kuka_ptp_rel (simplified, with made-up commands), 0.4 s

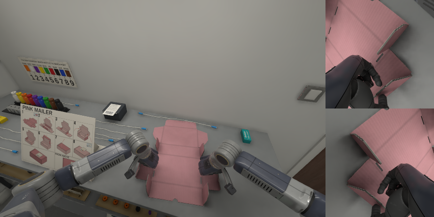R joints 44 59 -95 92 50 -71 -48, 493 -175 890, 33 -51 -80, 3 85 -53, 16, tips 16 17 108, 19 52 107, 6 43 74, -10 40 66, -21 39 59. L joints 40 53 -87 90 45 -77 -52, 498 155 890, 34 50 -80, 0 85 53, 11, tips 16 -20 107, 20 -49 105, 6 -44 73, -10 -40 65, -21 -39 59. Torso joints 660. Base. Head 7 38. Camera 120 11 1534, 78 10 -62, 13 -99 0

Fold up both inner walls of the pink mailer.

R: PTP_REL {A1 -7.29, A2 3.51, A3 1.98, A4 1.83, A5 -0.90, A6 -8.37, A7 6.58}
R: GRIP(0.0)
R: SET_thumb({thumb_x 3.4, thumb_y 25.6, thumb_z -12.7})
R: SET_index({index_x 4.0, index_y -17.9, index_z -11.8})
R: SET_middle({middle_x 0.1, middle_y -0.1, middle_z -3.9})
R: SET_ring({ring_x 0.1, ring_y -0.1, ring_z -3.6})
R: SET_little({little_x 0.8, little_y 1.1, little_z -3.2})
L: PTP_REL {A1 -7.28, A2 4.46, A3 0.65, A4 1.68, A5 -0.63, A6 -7.33, A7 7.17}
L: GRIP(0.0)
L: SET_thumb({thumb_x 3.1, thumb_y -21.0, thumb_z -10.7})
L: SET_index({index_x 3.2, index_y 14.7, index_z -8.6})
L: SET_middle({middle_x 0.0, middle_y 0.0, middle_z -2.5})
L: SET_ring({ring_x 0.0, ring_y 0.0, ring_z -2.3})
L: SET_little({little_x 0.5, little_y 0.0, little_z -3.0})
